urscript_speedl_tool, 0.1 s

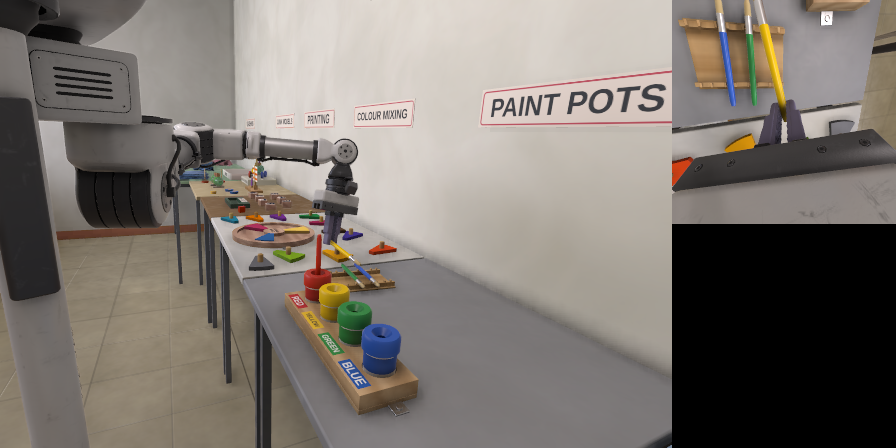R -3 256 895, -11 97 -23, -82 -22 -53, 9. Base. Camera 1130, 1 23 97, 100 -5 0

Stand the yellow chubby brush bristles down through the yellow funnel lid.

speedl(in_tool([0.020, 0.045, -0.088, -0.38, -0.16, -0.60]), a=5)
rq_move(240)
set_base([0.000, 0.000, 0.00])
